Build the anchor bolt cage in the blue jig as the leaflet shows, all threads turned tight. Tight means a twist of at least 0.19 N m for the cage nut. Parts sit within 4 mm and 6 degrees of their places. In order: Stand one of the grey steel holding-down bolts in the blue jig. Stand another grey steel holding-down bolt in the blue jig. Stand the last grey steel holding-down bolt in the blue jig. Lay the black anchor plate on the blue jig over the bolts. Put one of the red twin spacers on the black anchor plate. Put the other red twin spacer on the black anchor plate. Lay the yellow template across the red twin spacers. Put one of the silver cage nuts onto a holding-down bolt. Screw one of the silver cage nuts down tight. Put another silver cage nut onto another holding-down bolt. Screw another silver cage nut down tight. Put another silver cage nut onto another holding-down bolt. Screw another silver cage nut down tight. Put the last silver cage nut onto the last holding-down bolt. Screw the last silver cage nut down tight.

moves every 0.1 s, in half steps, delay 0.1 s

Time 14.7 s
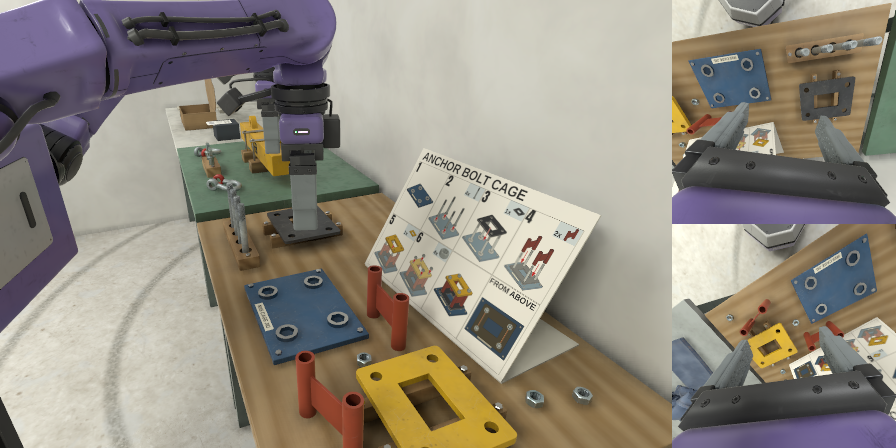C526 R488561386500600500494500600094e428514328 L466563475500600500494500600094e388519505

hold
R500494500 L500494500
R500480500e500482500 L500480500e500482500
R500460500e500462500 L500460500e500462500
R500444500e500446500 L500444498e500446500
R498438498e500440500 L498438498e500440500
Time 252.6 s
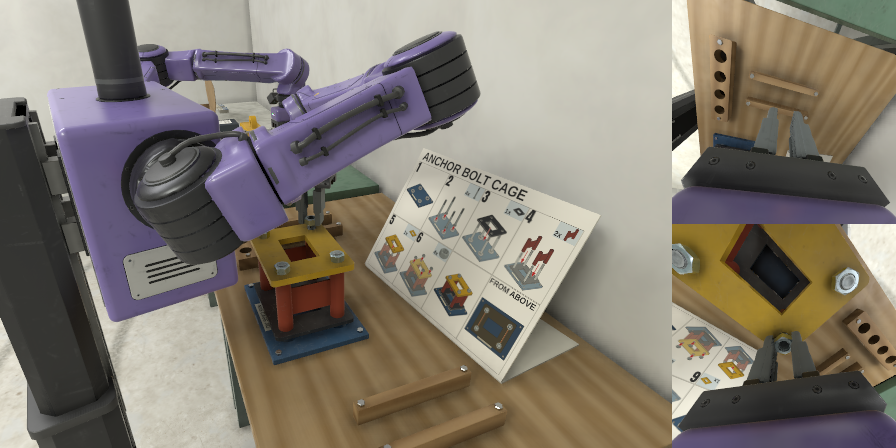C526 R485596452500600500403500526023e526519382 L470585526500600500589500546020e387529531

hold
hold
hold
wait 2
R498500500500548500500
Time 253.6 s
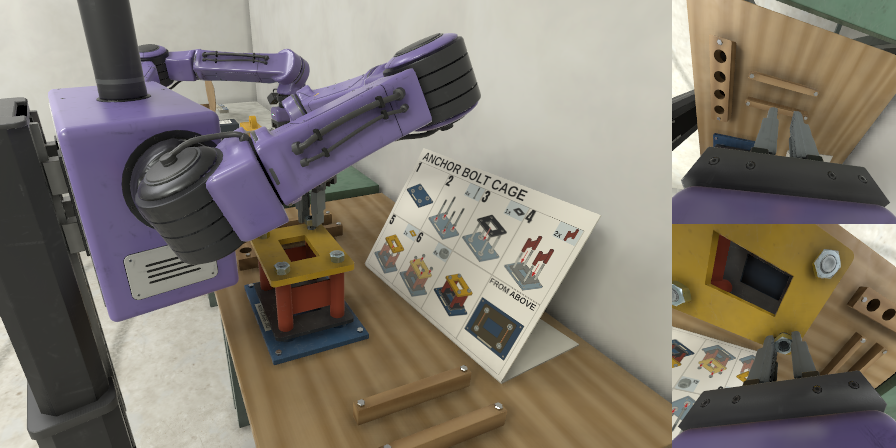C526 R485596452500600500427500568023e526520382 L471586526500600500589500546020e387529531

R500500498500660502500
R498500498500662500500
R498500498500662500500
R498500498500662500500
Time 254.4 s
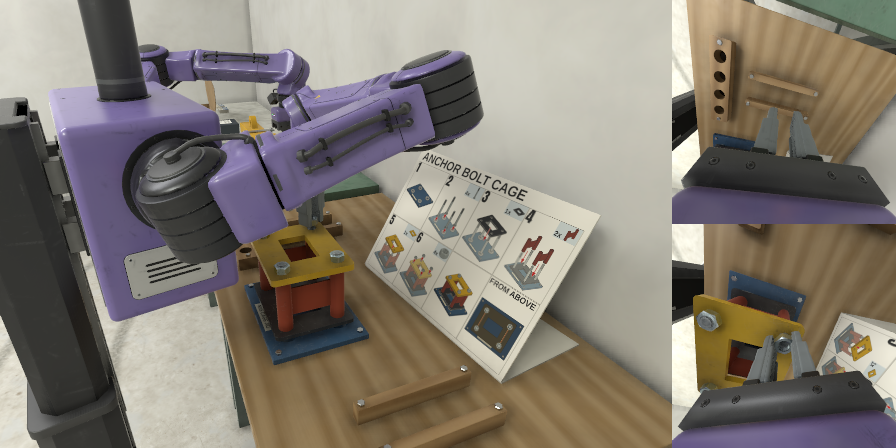C526 R485596452500600500579500561023e528524382 L471586526500600500589500546020e387529531

R498500498500662500500e508530502
R498500498500662500500
R498500500500662500500
R498500500500662500500
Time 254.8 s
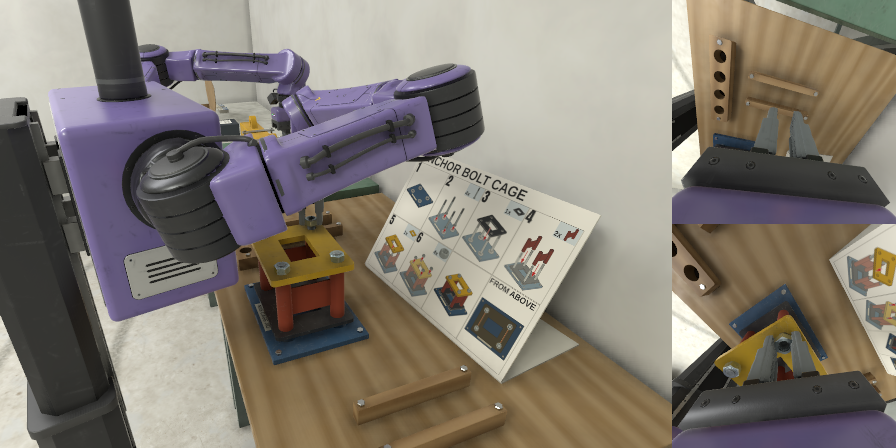C526 R485596452500600500598500478023e529529382 L471586526500600500589500546020e387529531

R498500500500662500500
R498500498500662500500
R498500498500662500500
R498500500500662500500
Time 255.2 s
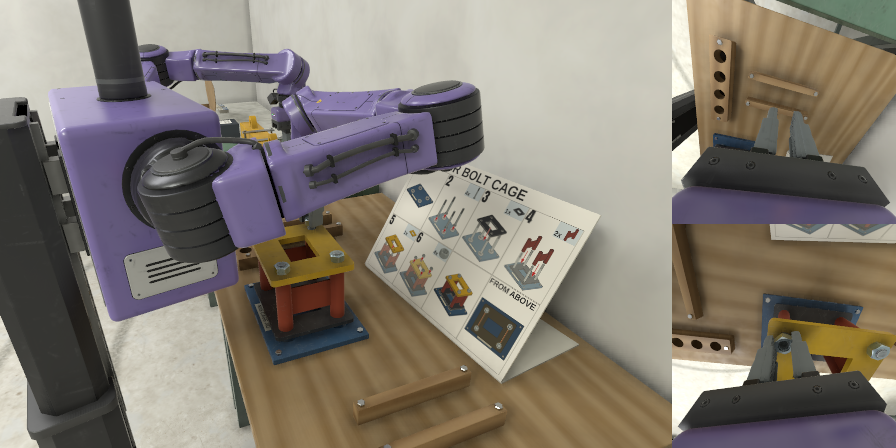C526 R485596452500600500546500411023e530533382 L471586526500600500589500546020e387529531

R498500500500662500500
R498500500500662500500
R500500500500654500500
R500500500500612500500
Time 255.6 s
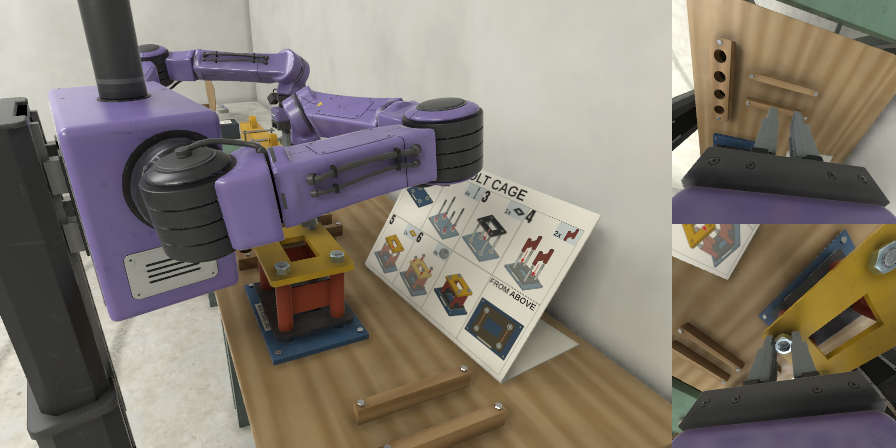C526 R485596452500600500461500408023e531538382 L471586526500600500589500546020e387529531

R500500500500566500500
hold
R498498500
hold
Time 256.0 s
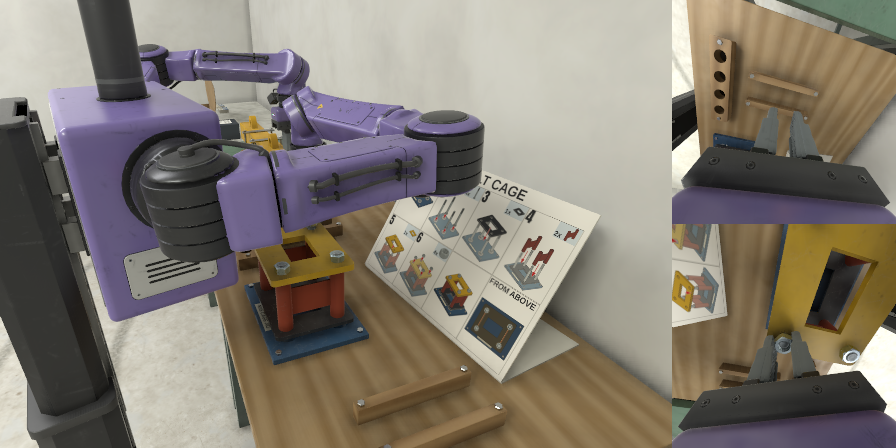C526 R485596452500600500429500429023e531540382 L471586526500600500589500546020e387529531

hold
R498498500500450500511
R498498498500400500500
R498500498500358500500
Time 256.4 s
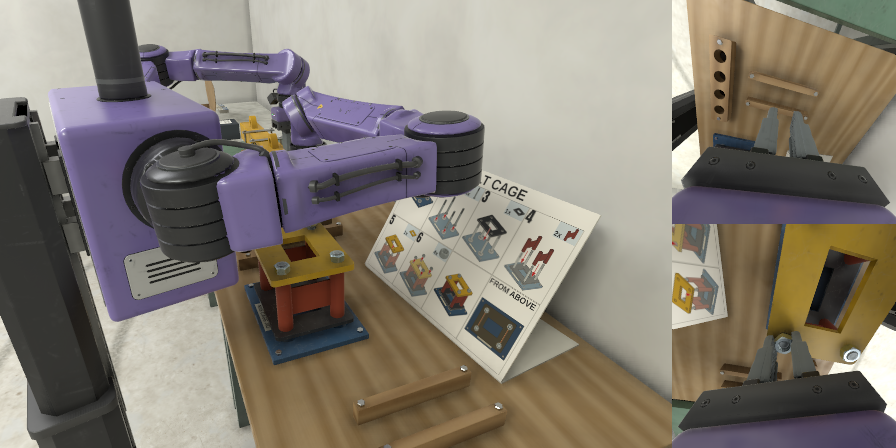C526 R485596452500600500437500422034e531539382 L471586526500600500589500546020e387529531

R500500498500342500500
R502500500500336500500
R502500500500334500500
R500500500500334500500
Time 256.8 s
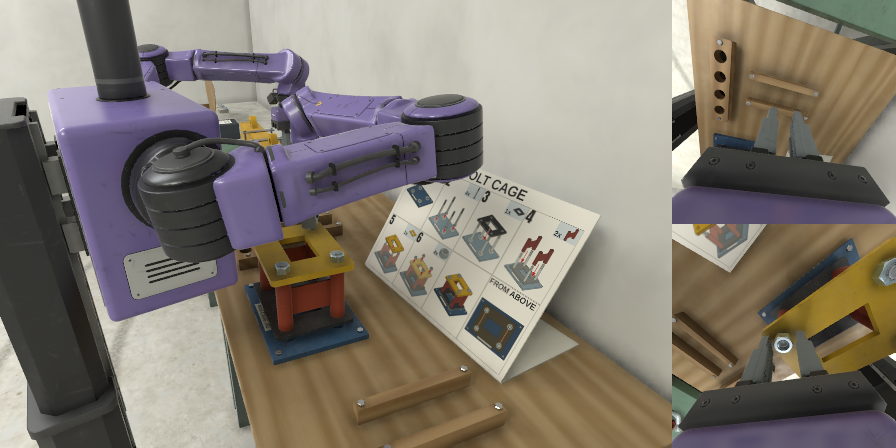C526 R485596452500600500516500401034e530533382 L470586526500600500589500546020e387529531

R498500500500334500500
R498500500500334500500
R500500500500334500500
R502500500500334500500
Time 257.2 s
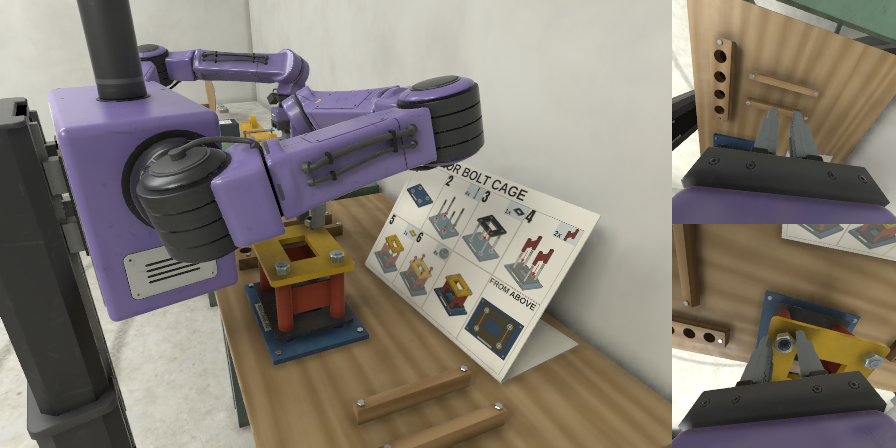C526 R485596452500600500587500451034e529528382 L470586526500600500589500546020e387529531

R500500500500334500500
R500498500500334500500
R500498500500334500500
R500498498500334500500
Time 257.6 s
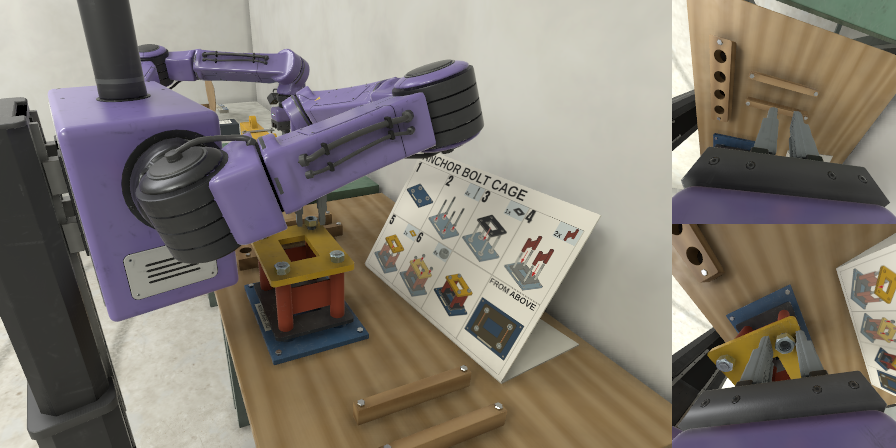C526 R485596452500600500596500527034e528525382 L471586526500600500589500546020e387529531

R500500498500334500500
R500500498500334500500
R500500500500334500500
R500500500500334500500
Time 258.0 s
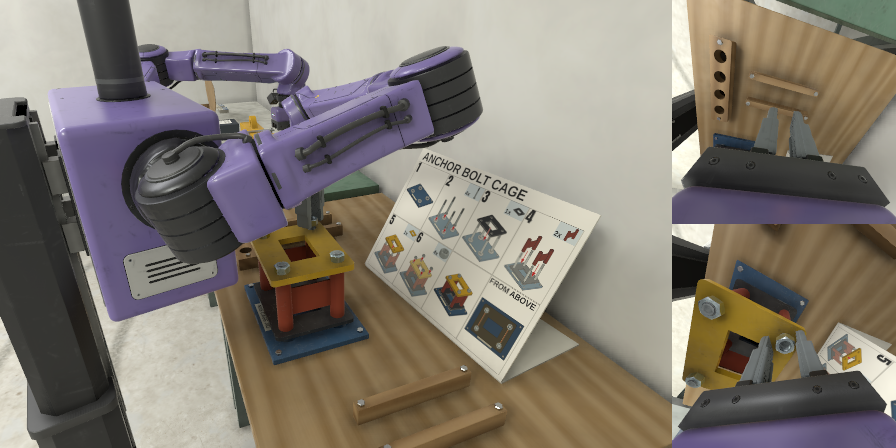C526 R485596452500600500529500596034e527521382 L470586526500600500589500546020e387529531

R500500500500334500500
R500500500500334500500
R500500500500338500500
R500500500500350500500
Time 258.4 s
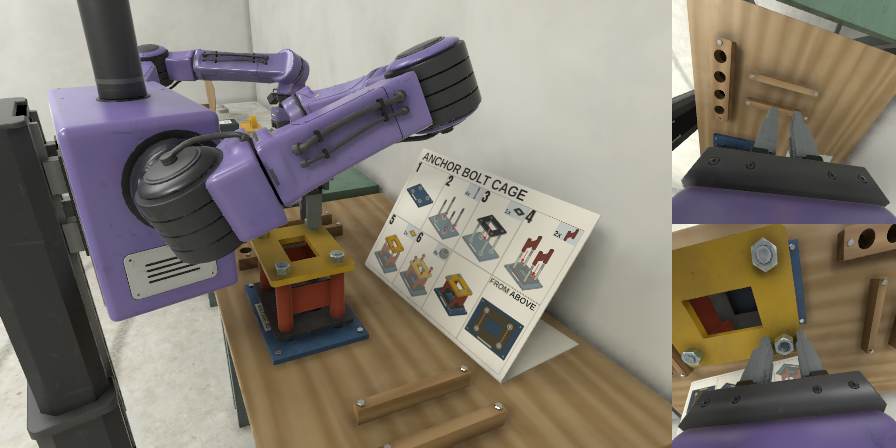C526 R485596452500600500453500588034e526520382 L470586526500600500589500546020e387529531

R500500500500376500500
R500500500500446500500
R500500500500520500466
R500500500500590500500
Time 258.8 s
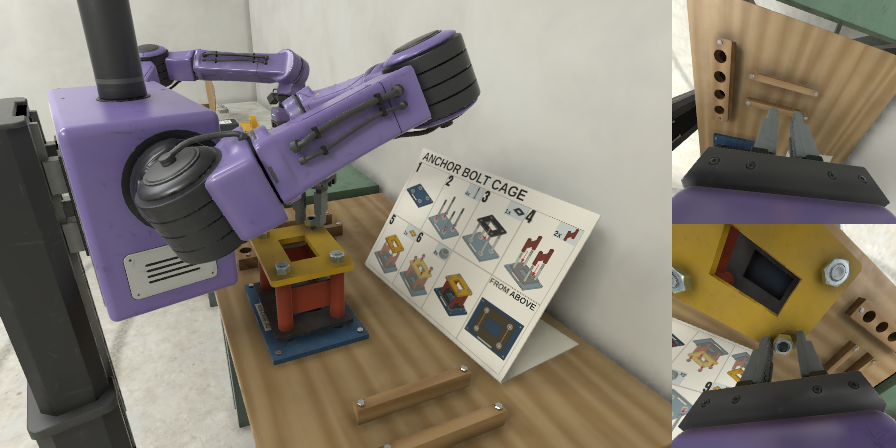C526 R485596452500600500408500538034e525518382 L470586526500600500589500546020e387529531

R500500500500632500500
R500500500500654500500e508518500
R500500500498662500500
R500500500500664500500
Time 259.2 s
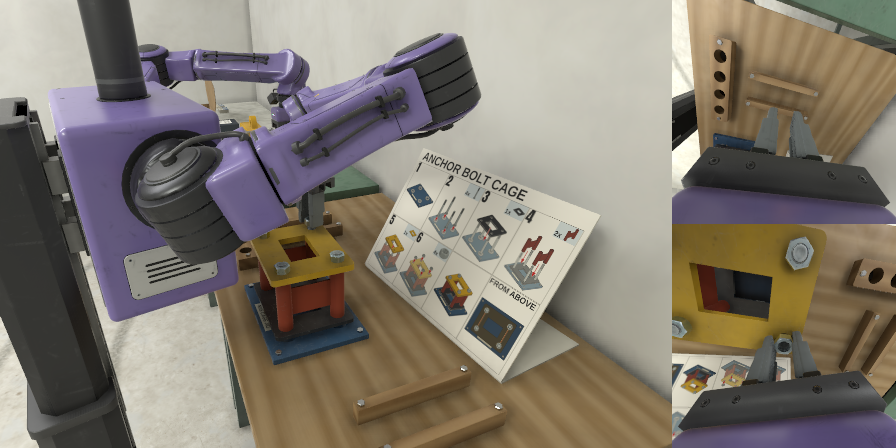C526 R485596452500600500451500587025e526521382 L471586526500600500589500546020e387529531

R500500498500666500500
R500500498500666500500
R500500498500666500500
R500500498500666500500
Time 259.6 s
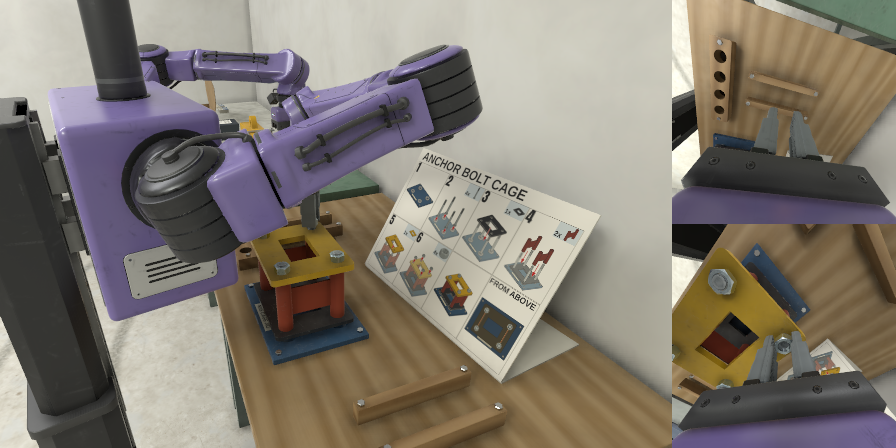C526 R485596452500600500538500593023e527523382 L471586526500600500589500546020e387529531

R498500498500666500500
R498500498500666500500
R498500498500666500500
R498500498500666500500
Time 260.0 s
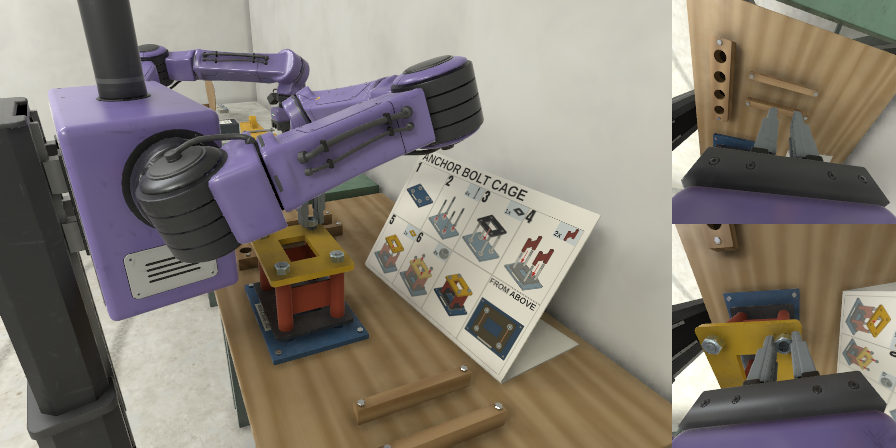C526 R485596452500600500596500529023e528526382 L471586526500600500589500546020e387529531

R498500498500666500500
R498500498500666500500
R498500498500666500500
R498500498500668500500e508536500
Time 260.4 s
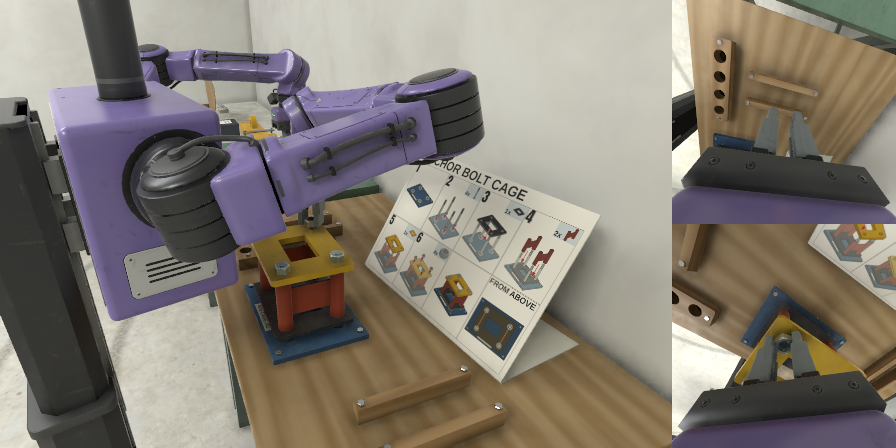C526 R485597452500600500588500453023e529529382 L471586526500600500589500546020e387529531

R498500498500668500500
R498500498500666500500
R498500500500666500500
R498500500500666500500
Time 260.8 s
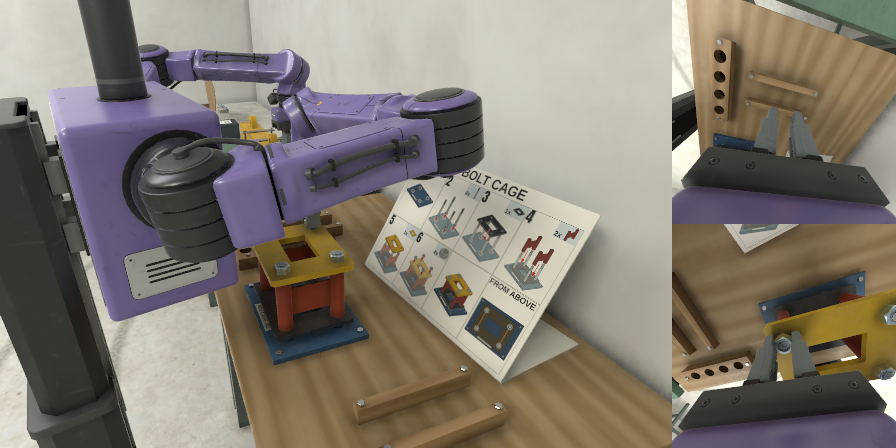C526 R485597452500600500518500402023e530534382 L471586526500600500589500546020e387529531

R498500500500658500500
R498500500500616500500
R498500500500568500500
hold
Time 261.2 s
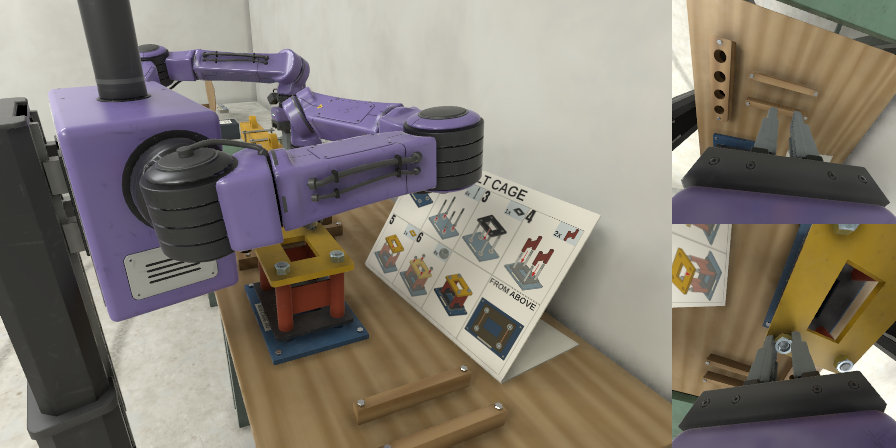C526 R485597452500600500435500424023e531540382 L471586526500600500589500546020e387529531

hold
hold
hold
R498500500500450500511
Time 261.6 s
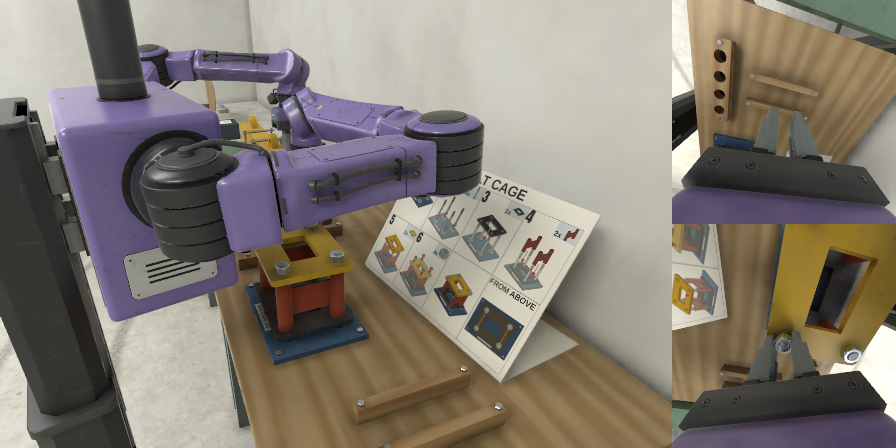C526 R485597452500600500429500430023e531540382 L471586526500600500589500546020e387529531

R498500498500400500500
R498500498500358500500
R500500498500340500500
R500500500500336500500
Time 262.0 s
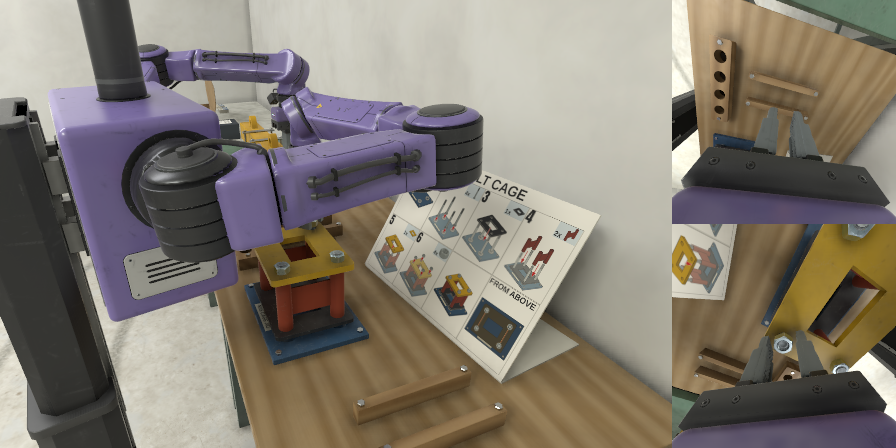C526 R485597452500600500472500404034e530536382 L470586526500600500589500546020e387529531

R500500500500334500500
R500500500500334500500
R500500500500334500500
R500498500500334500500
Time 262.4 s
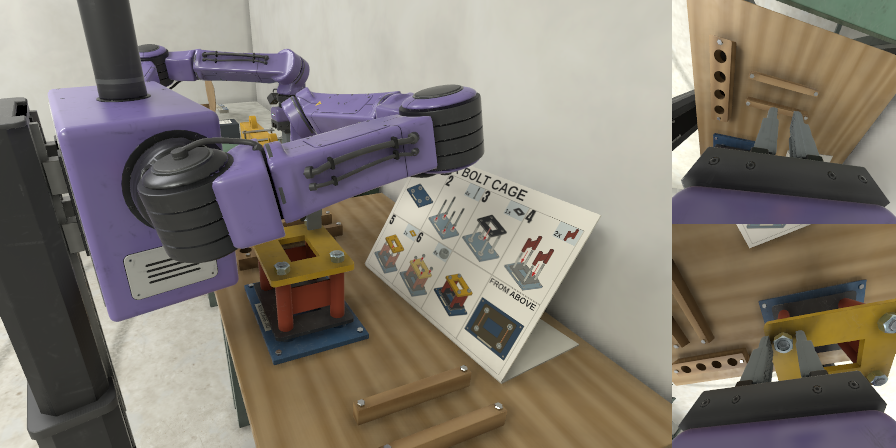C526 R485597452500600500557500418034e529531382 L470586526500600500589500546020e387529531

R500500500500334500500
R500498500500334500500
R500500500500334500500
R500498500500334500500
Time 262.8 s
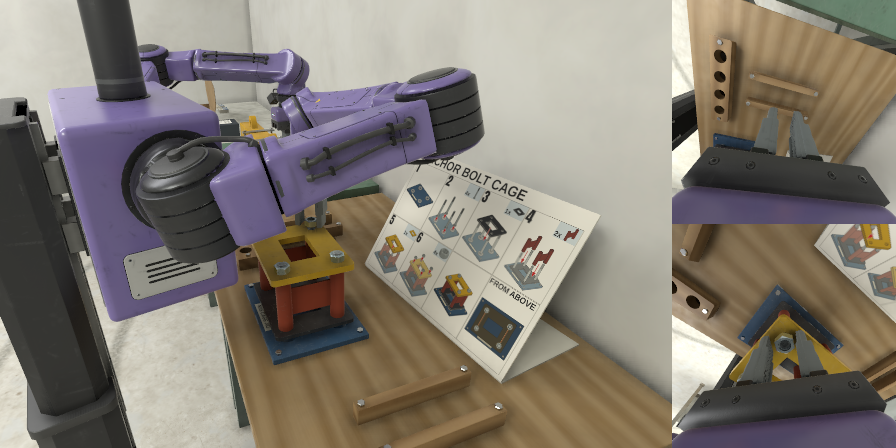C526 R485597452500600500600500493034e528526382 L470586526500600500589500546020e387529531

R500500500500334500500
R500500500500334500500
R500500500500334500500
R500500500500334500500
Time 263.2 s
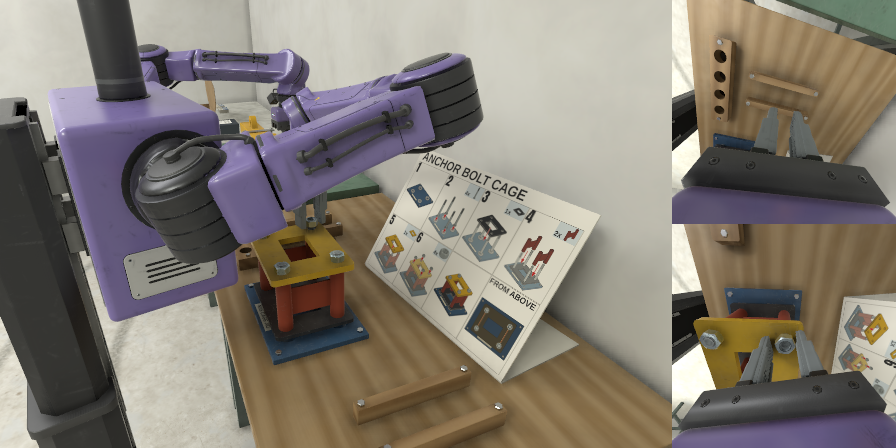C526 R485597452500600500568500574034e527523382 L470586526500600500589500546020e387529531

R500500498500334500500
R500500500500334500500
R500500500500334500500
R500500500500334500500
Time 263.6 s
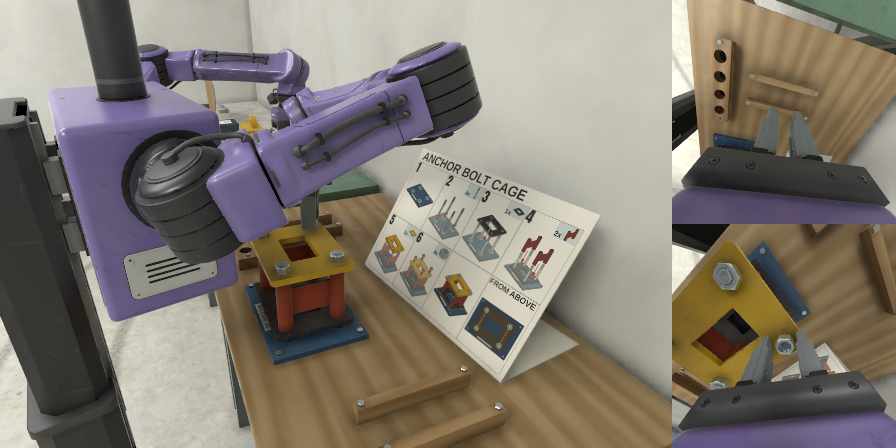C526 R485597452500600500496500600034e526521382 L470586526500600500589500546020e387529531

R500500500500338500500
R500498500500350500500
R500498500500376498500
R500500498500446500500
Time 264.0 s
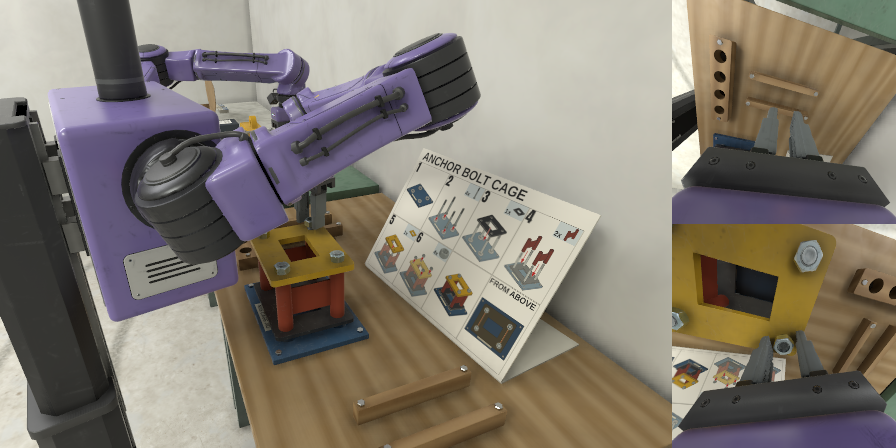C526 R485597452500600500415500553034e525519382 L470586526500600500589500546020e387529531

R500500498500520500466
R500500498500590500500
R500500500500632500500
R500500500500654500500
